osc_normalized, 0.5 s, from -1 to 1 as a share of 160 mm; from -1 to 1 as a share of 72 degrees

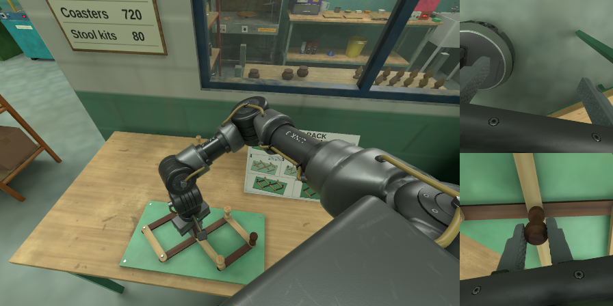R 417 -87 95, 0 0 -100, -21 98 0, 25. L 331 450 163, 0 0 -100, 99 13 0, 110. Base. Camera 118 -42 766, 59 -36 -72, -52 -85 0

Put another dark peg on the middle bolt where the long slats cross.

[-0.003, -0.005, -0.012, -0.001, 0.000, 0.400, 0.27, 0.000, 0.000, 0.000, 0.000, 0.000, 0.000, -1.00, 0.000, 0.000, 0.000]
